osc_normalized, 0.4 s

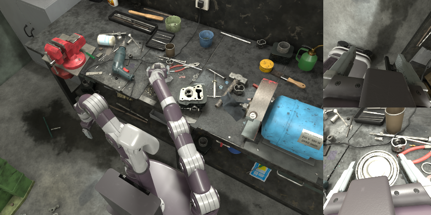R 551 363 676, 71 48 -52, 56 -83 0, 94. L 128 561 461, 0 0 -100, 98 21 0, 94. Camera -276 -301 1763, 45 37 -81, 54 -84 -8

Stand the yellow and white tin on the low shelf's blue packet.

[0.004, -0.001, 0.002, -0.003, 0.003, 0.000, -0.44, 0.000, 0.000, 0.000, 0.000, 0.000, 0.000, -1.00]
